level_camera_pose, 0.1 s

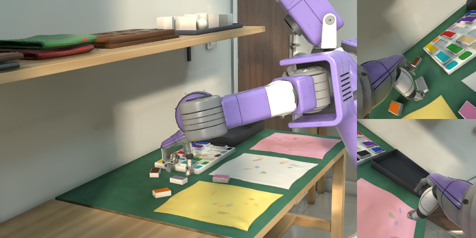R 342 457 1952, 0 100 0, -85 0 52, 61, tips 15 9 125, 24 85 125, 6 85 125, -10 40 66. L -19 507 1488, 0 100 0, 81 0 -58, 35, tips 14 -13 124, 15 -81 125, 6 -44 74, -10 -41 66. Base. Camera 544, -1 23 97, 100 3 0
R586614738500600500415500552061t500500500i500500500m500500500r500500500 L495627622500600500581500442035t500500500i500500500m500500500r500500500 B500500500

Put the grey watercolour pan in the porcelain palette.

Rt500499500r500500499 L495630622500600500581500442035
